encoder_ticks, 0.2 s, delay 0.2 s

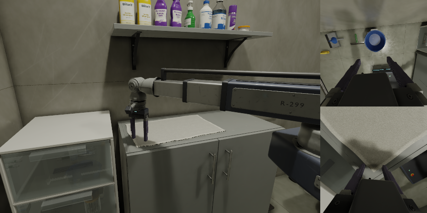R joints 52 106 106 0 -90 81, 428 -651 839, 0 0 -100, -73 68 0, 53. L joints 0 163 180 0 -90 0, 793 170 840, 0 0 -100, 0 -100 0, 80. Torso joints 589. Camera 561 53 1182, -30 -92 -27, -95 31 0
2637,106,106,2047,1023,2975,53,2048,163,180,2047,1024,2048,80,589

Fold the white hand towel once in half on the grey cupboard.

2622,103,103,2048,1023,2986,64,2048,163,180,2048,1024,2048,80,589
